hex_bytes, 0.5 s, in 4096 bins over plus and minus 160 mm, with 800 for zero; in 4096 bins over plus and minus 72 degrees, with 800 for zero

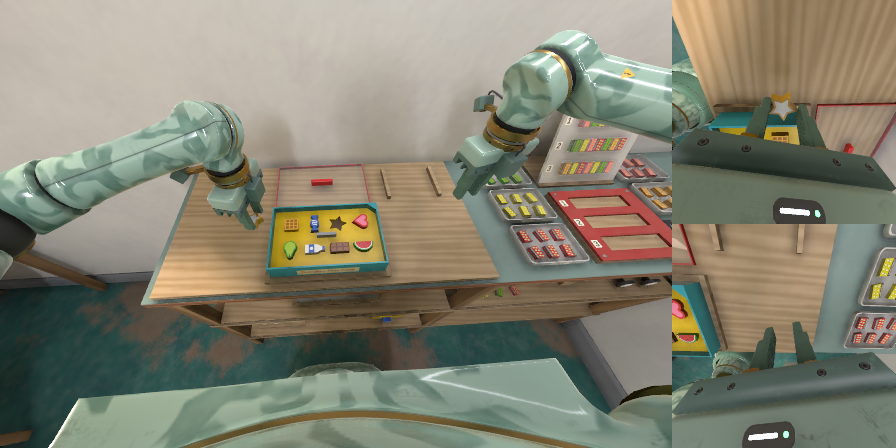R 267 340 313, 0 100 0, 95 0 32, 25. L -183 401 291, 0 100 0, 18 0 98, 36. Base. Camera 487, 0 83 56, 100 0 0

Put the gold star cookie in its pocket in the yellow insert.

800800800800800800C623738E86F98027F8433B84800800800
